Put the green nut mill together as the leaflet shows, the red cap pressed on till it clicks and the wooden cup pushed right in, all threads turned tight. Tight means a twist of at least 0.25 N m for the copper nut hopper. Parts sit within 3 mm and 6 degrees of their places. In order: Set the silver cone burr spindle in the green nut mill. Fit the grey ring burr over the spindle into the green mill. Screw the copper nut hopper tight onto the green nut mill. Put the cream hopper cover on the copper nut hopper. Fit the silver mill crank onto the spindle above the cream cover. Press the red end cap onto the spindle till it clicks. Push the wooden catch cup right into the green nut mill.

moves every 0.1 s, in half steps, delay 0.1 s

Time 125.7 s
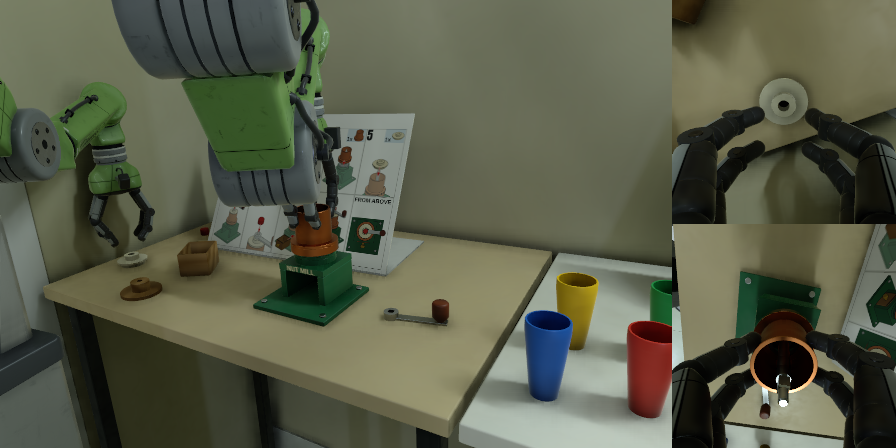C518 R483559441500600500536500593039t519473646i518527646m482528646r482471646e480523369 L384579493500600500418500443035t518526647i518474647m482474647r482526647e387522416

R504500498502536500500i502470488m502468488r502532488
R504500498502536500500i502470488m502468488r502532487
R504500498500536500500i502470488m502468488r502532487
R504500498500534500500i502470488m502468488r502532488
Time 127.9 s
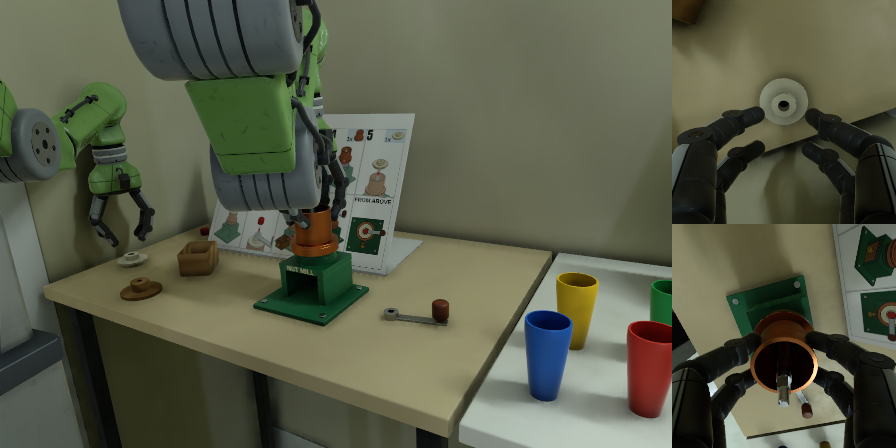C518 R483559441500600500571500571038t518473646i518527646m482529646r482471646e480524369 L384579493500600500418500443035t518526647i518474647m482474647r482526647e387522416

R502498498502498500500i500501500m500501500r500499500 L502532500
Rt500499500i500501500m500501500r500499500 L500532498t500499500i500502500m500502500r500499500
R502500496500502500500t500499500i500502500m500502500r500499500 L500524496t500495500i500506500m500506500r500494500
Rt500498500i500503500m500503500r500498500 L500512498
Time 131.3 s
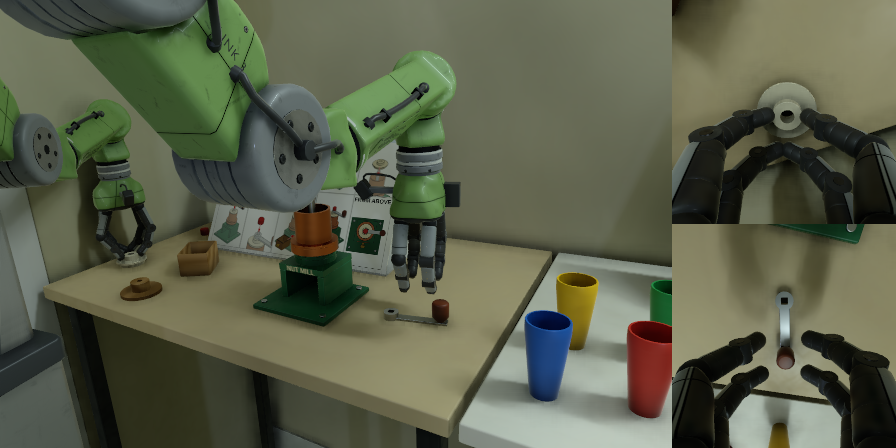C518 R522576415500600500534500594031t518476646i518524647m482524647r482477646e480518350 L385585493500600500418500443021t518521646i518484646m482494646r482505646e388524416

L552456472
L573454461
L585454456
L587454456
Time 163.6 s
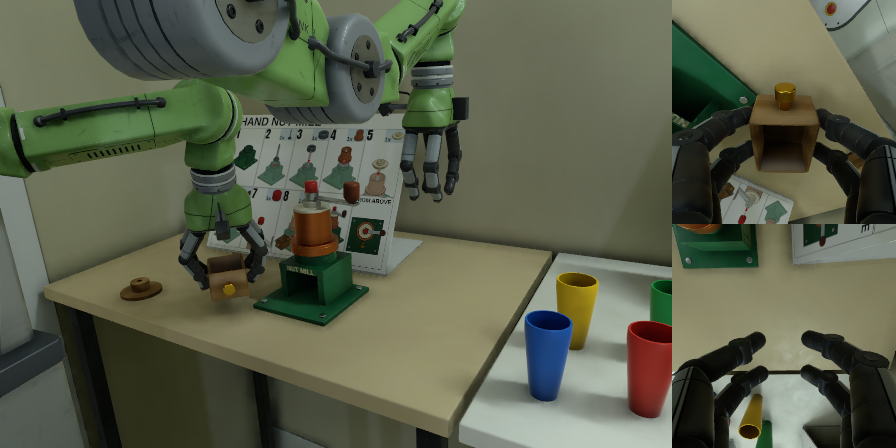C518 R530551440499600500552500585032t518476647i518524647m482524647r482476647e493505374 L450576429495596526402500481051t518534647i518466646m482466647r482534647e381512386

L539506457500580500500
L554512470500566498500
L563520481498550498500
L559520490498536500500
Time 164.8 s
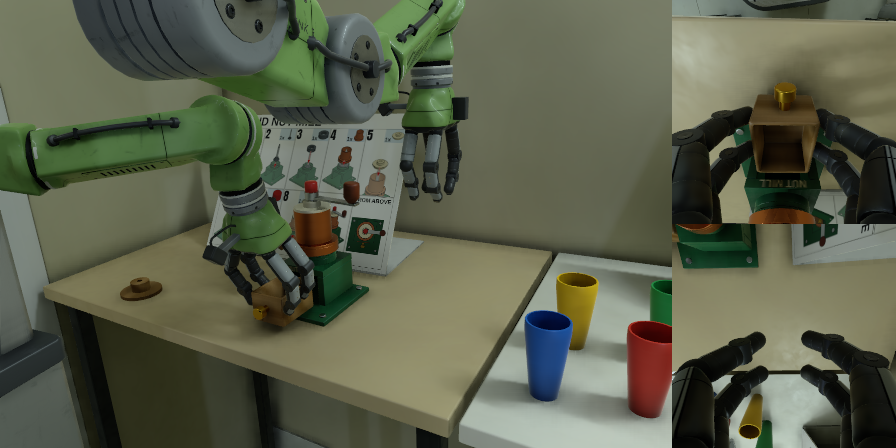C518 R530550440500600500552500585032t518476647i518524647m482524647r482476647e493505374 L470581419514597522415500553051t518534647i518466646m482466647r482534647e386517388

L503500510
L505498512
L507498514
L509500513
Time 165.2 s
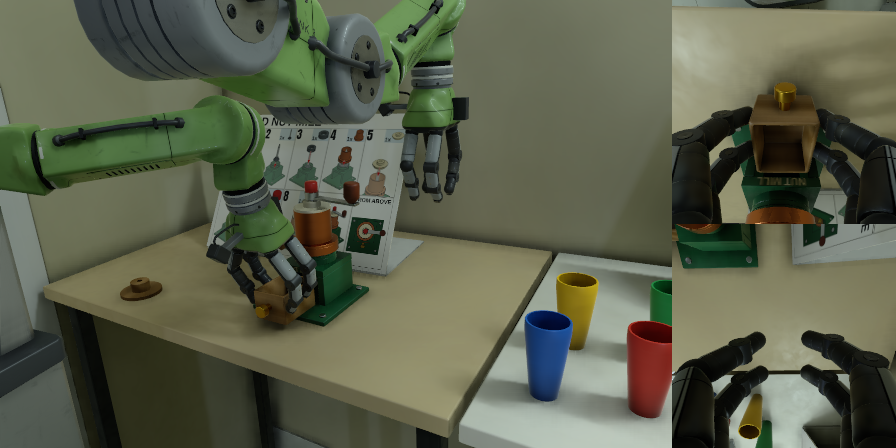C518 R530551440500600500552500585032t518476647i518524647m482524647r482476647e493505374 L471582421514597522415500553051t518534647i518466646m482466647r482534647e387517388

L509500515
L509500519
L507500518
hold
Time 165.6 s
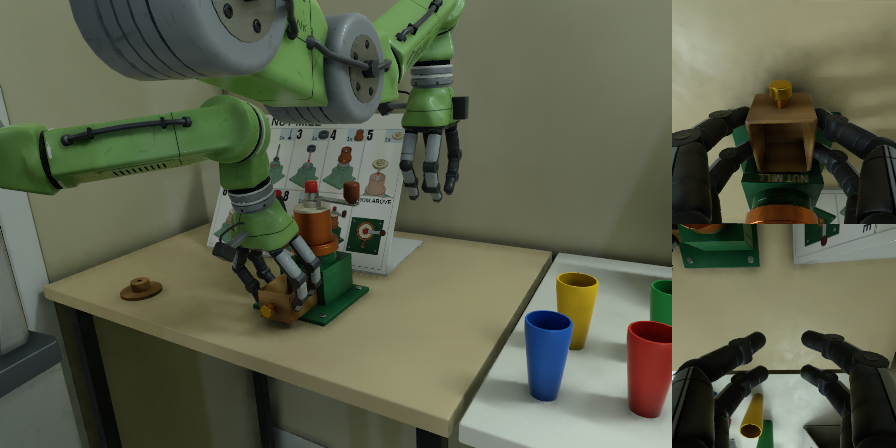C518 R530550439500600500552500585032t518476647i518524647m482524647r482476647e493505374 L472582422514597521415500553051t519531646i518464646m482466647r482534647e389517389

hold
Lt500490497m500521495
L501500510
L498500504
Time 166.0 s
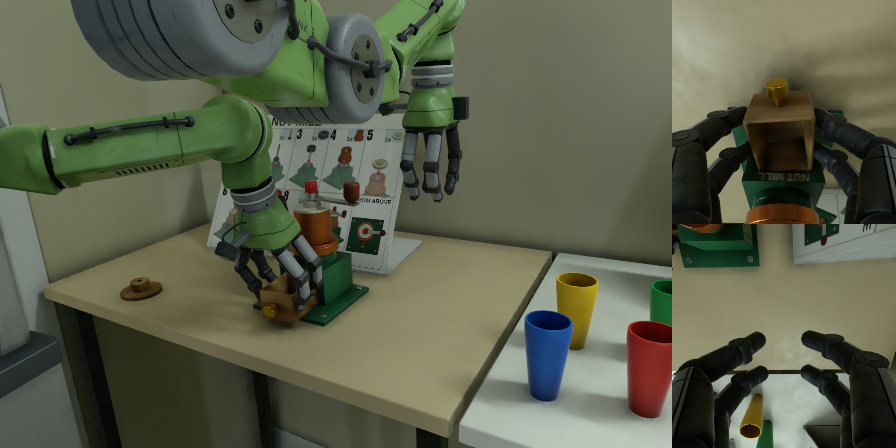C518 R530550439500600500552500585032t518476647i518524647m482524647r482476647e493505374 L472582423514597521415501553052t519530646i518462646m482466647r482534646e390517389

L494500498
L491498493
L489498487
L493498486
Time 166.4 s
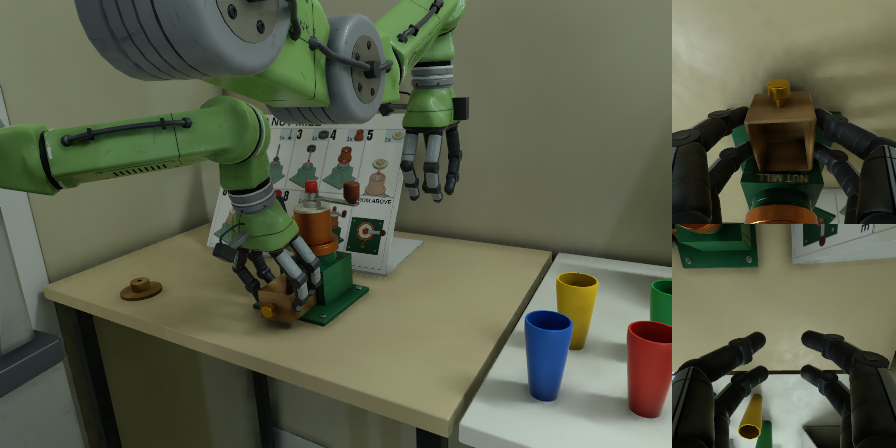C518 R530551440499600500552500585032t518476647i518524647m482524647r482476647e493505375 L471582422514597522415500553052t519531646i518463646m482467647r482534647e388517388

hold
L498498496
hold
hold
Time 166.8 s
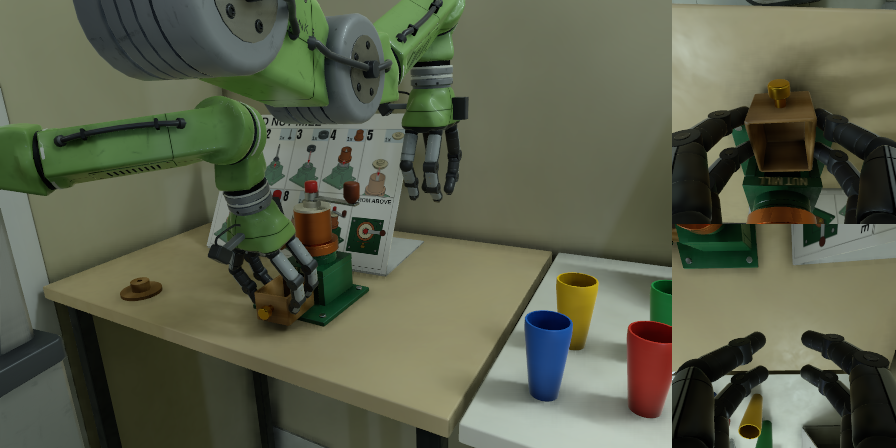C518 R530550440500600500552500585032t518476647i518524647m482524647r482476647e493505374 L471582421514597522415500553052t519531646i518463646m482467647r482534647e387517388

L500498500500510500500
L498498502500518500500
L498498500500514500500
hold
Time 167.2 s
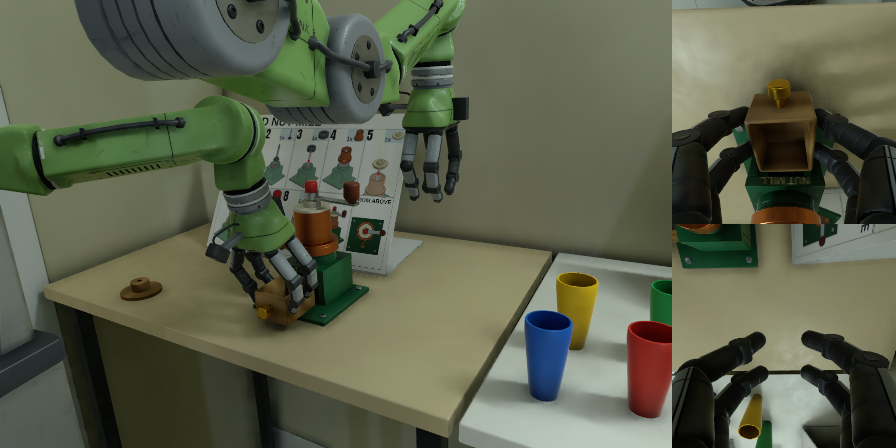C518 R530551440499600500552500585032t518476647i518524647m482524647r482476647e493505374 L471582421515597521419500558052t519531646i518463646m482467647r482534647e387517388

hold
L498500500
hold
hold
L500498502
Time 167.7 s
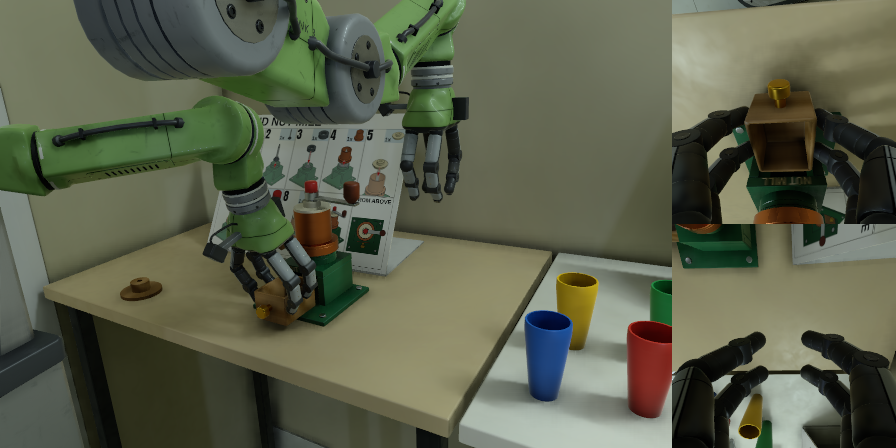C518 R530551440500600500552500585032t518476647i518524647m482524647r482476647e493505374 L471582421516597520420500560052t519531646i518463646m482467647r482534647e387517388

L502500506
L503500508
L505498508
L505498508
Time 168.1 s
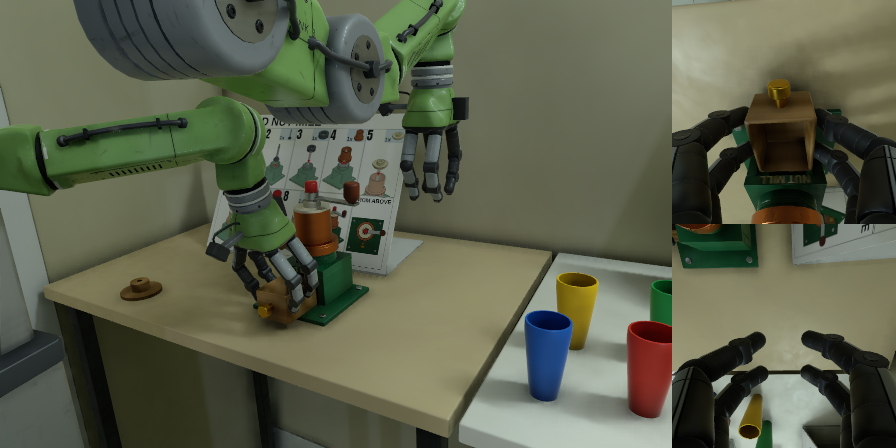C518 R530551440500600500552500585032t518476647i518524647m482524647r482476647e493505374 L471582423516597520420500560052t519531646i518463646m482467647r482534647e387517388

L505500508
L502502506
hold
hold
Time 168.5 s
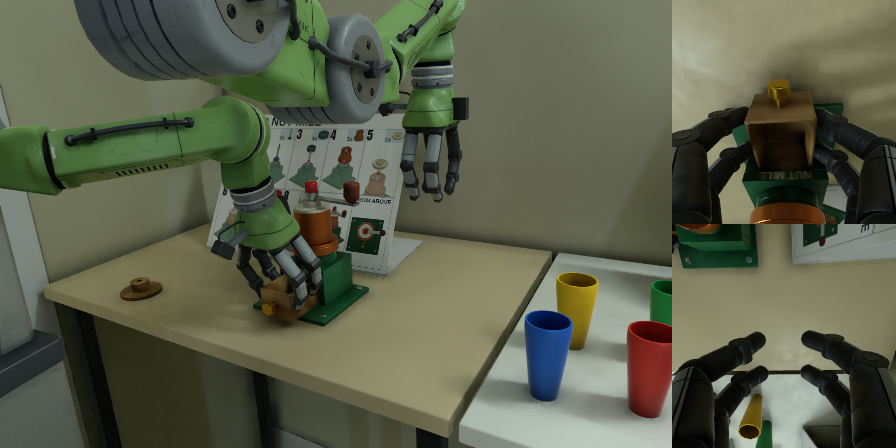C518 R530551440500600500552500585032t518476647i518524647m482524647r482476647e493505374 L473582424516597520420500560052t519531646i518463646m482467647r482534647e389518389

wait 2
L500498500t500491498i500517497m500515497r500484497
Lt500497499i500506499m500505499r500494499
Lt500501500i500499500m500499500r500501500
Lt500501500i500499500r500501500
L498498498t500502500i500498500m500498500r500501500
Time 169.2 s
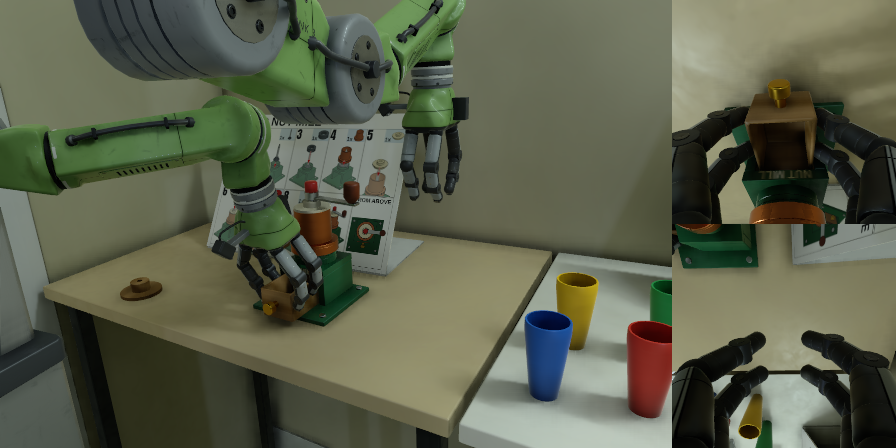C518 R530551440500600500552500585032t518476647i518524647m482524647r482476647e493505374 L473582425516597520420500560055t519533646i518462646m482465647r482536647e389518389

L496498496t500502500i500498500m500498500r500502500
L489500483500498498500t500506500i500495500m500494500r500505500
L480502467500494500500i500496500m500495500r500504500
L473504456500492500500i500499500m500497500r500502500
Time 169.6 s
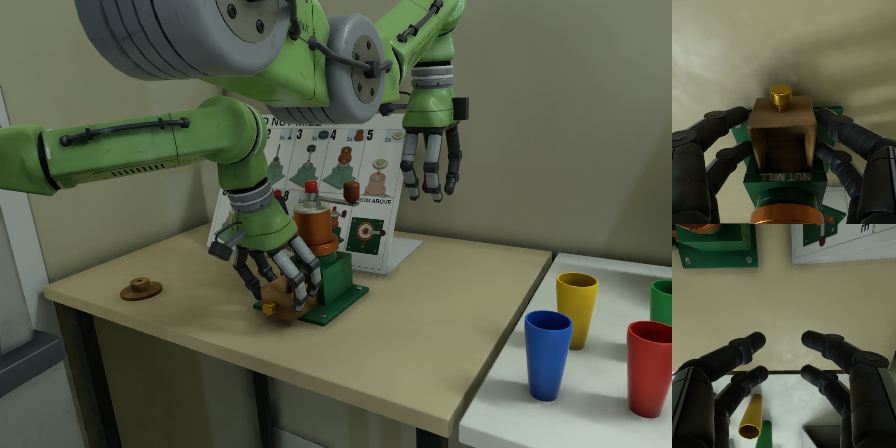C518 R530551440499600500552500585032t518476647i518524647m482524647r482476647e493505374 L471582422516597520419501559062t519537646i518459646m482461647r482539647e388518388

L472502452500490500500t500497501i500503500m500504500r500497500
L475504456500490500500t500490501i500509500m500510500r500491500
L479502463500494500500t500488500i500512500m500512500r500488500
L486502479500496500500t500489500i500512500m500512500r500488500
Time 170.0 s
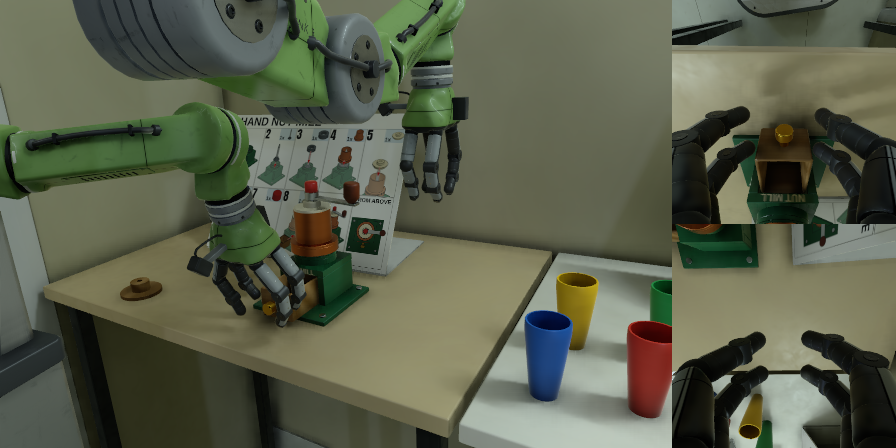C518 R530551440500600500552500585032t518476647i518524647m482524647r482476647e493505374 L466583413514596522416500554053t519533647i518463646m482466647r482535647e382516387

Lt500494500i500511500m500505500r500495500
Lt500497500i500505500m500505500r500495500
Li500501500m500501500r500499500
Lt500495499i500504499m500507499r500493499
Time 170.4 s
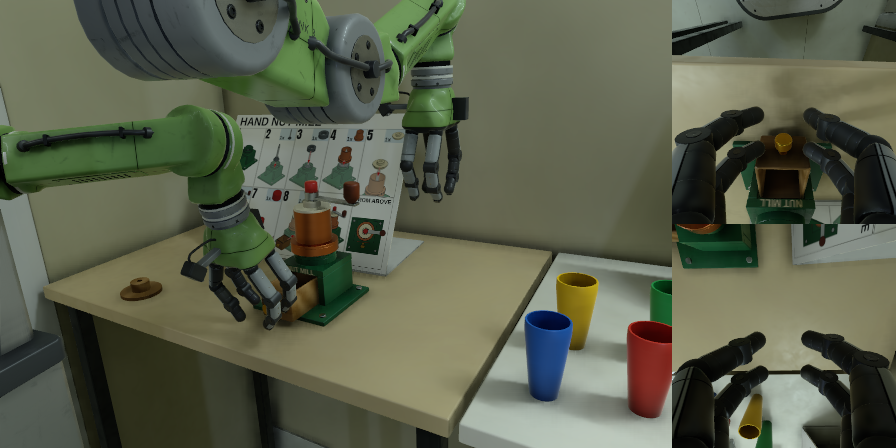C518 R530551440500600500552500585032t518476647i518524647m482524647r482476647e493505374 L465583412514597522415500553034t519524647i518474646m482474647r482527647e380516387

Lt500499500i500502500m500501500r500498500
Lt500501500
L500498500
L507498510
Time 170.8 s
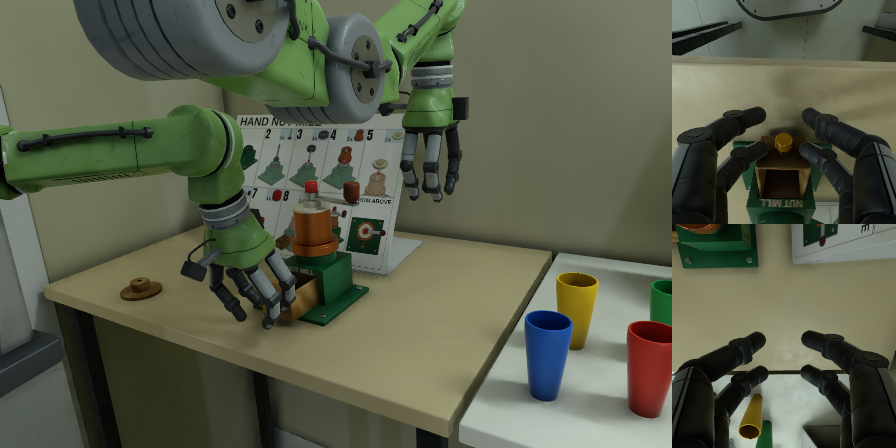C518 R530551440500600500552500585032t518476647i518524647m482524647r482476647e493505374 L465583412514597522415500553031t519523646i518476646m482477647r482524647e380516387

L511500519
L514500523
L514500523
L516498525
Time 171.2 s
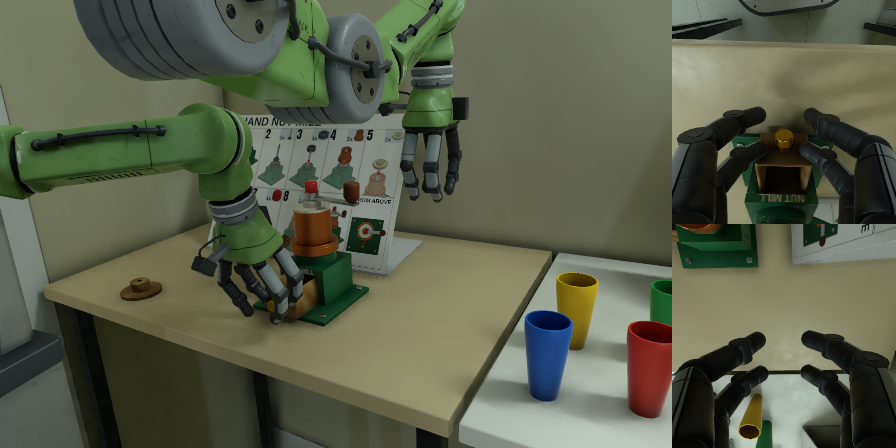C518 R530551440500600500552500585032t518476647i518524647m482524647r482476647e493505374 L468583416514597522415500553032t519524647i518476646m482476647r482524647e383517388

L514498525
L514498523
L516498523
L514500523
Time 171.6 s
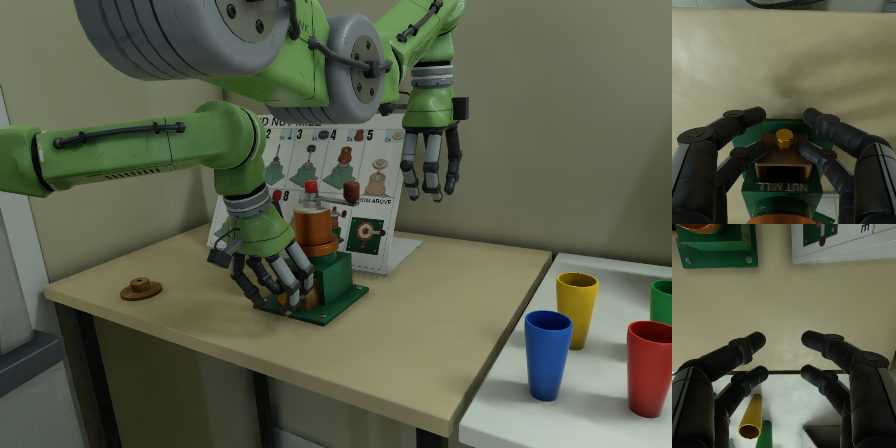C518 R530551440500600500552500585032t518476647i518524647m482524647r482476647e493505374 L471583422514597522415500553032t519524647i518476646m482476647r482524647e388517389

L514498521
L509498515
L505498510
L505500508
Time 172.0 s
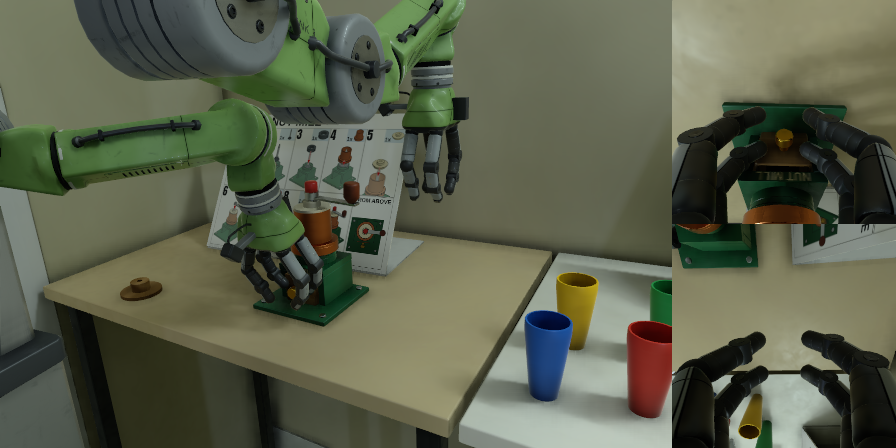C518 R530551440500600500552500585032t518476647i518524647m482524647r482476647e493505374 L474583425514597522415500553032t519524647i518476646m482476647r482524647e391518389

L505500508
hold
L500498504
hold
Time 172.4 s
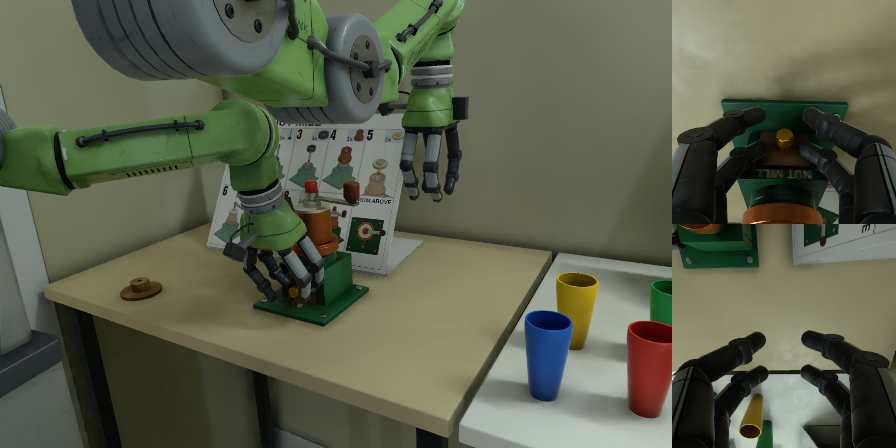C518 R530550440500600500552500585032t518476647i518524647m482524647r482476647e493505374 L474583426514597522415500553032t519524647i518476646m482476647r482524647e392518390

hold
L491494489t500502500i500498500m500497500r500503500
L480490473t500503500i500497500m500496500r500504500
L470482468t500508500i500492500m500491500r500509500
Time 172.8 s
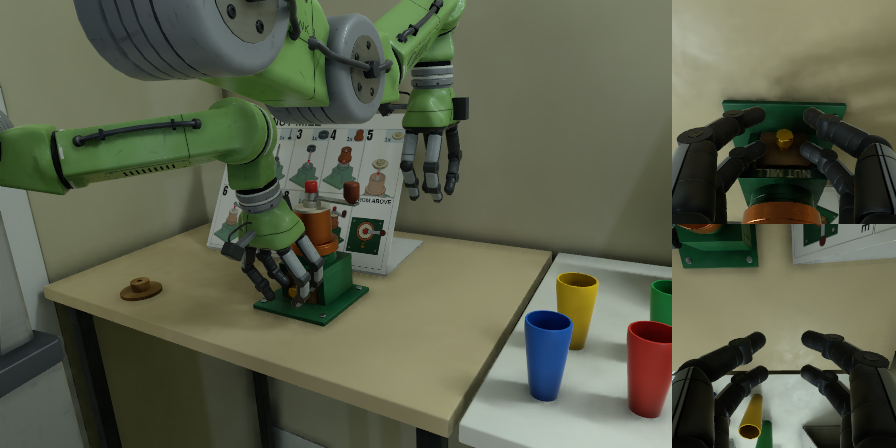C518 R530551440499600500552500585032t518476647i518524647m482524647r482476647e493505374 L473583425514597522415500553034t519525647i518475646m482475647r482525647e391518389

L466472472t500512500i500487500m500488500r500513500
L464464481t500516500i500484500m500484500r500516500
L463458489t500516500i500484500m500484500r500516500
L464454495i500489500
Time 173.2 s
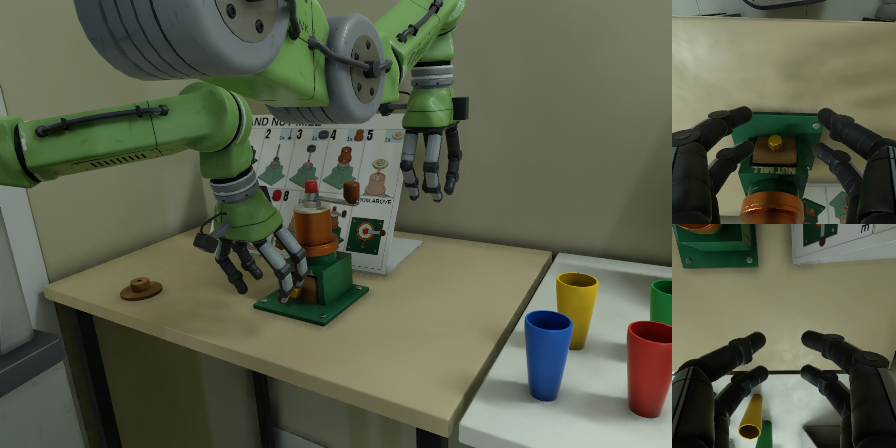C518 R530550440500600500552500585032t518476647i518524647m482524647r482476647e493505374 L466576420514596522415501553064t519540647i518461647m482460647r482540647e383515387

L466454496
L468460498e475492492
Re500500500 L474466498e481504493
L484480497
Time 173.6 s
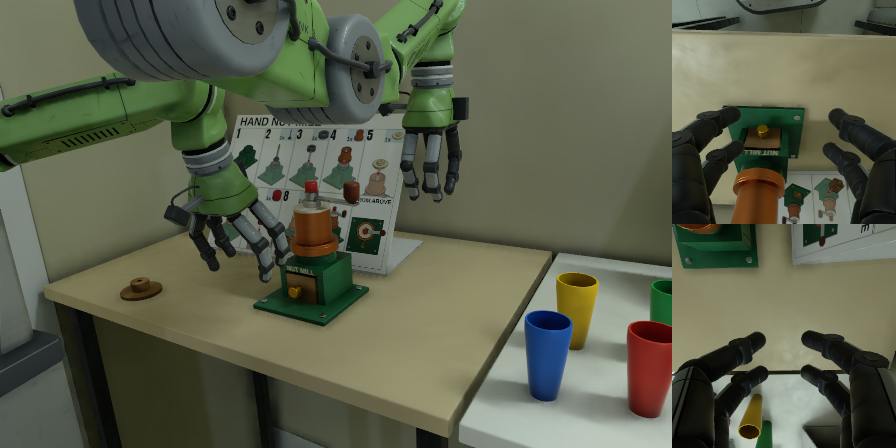C518 R530551440499600500552500585032t518476647i518524647m482524647r482476647e493505374 L459567419515596522415501553079t519548647i518453647m482452647r482548647e377512385

hold
hold
hold
hold
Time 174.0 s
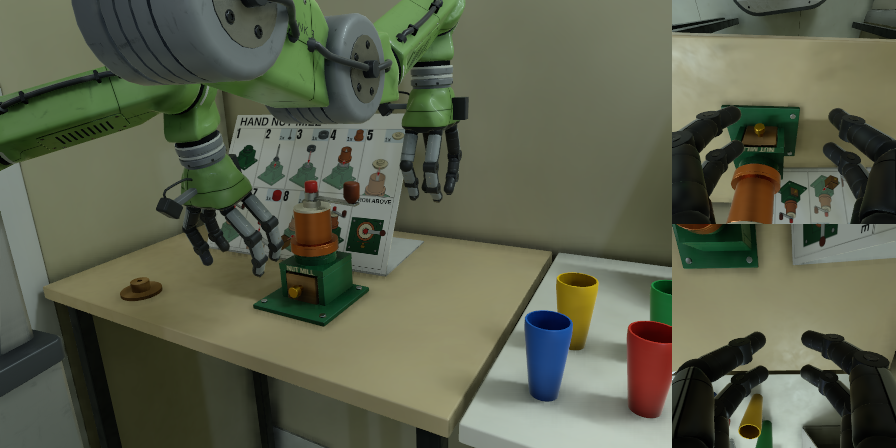C518 R530551440500600500552500585032t518476647i518524647m482524647r482476647e493505374 L458566419514597522415500553079t519548647i518453647m482452647r482548647e375513385

hold
hold
hold
hold
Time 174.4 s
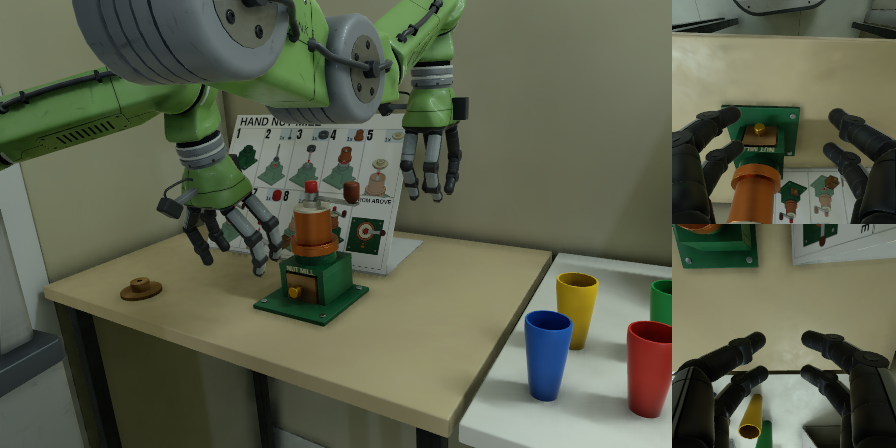C518 R530551440500600500552500585032t518476647i518524647m482524647r482476647e493505374 L458566419514597522415500553079t519548647i518453647m482452647r482548647e375513385

hold
hold
hold
hold
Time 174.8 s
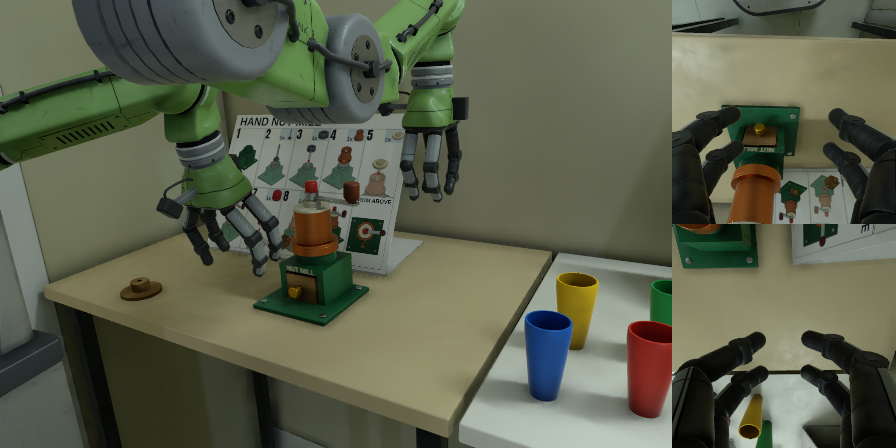C518 R530551440500600500552500585032t518476647i518524647m482524647r482476647e493505374 L458566419514597522415500553079t519548647i518453647m482452647r482548647e375513385

done
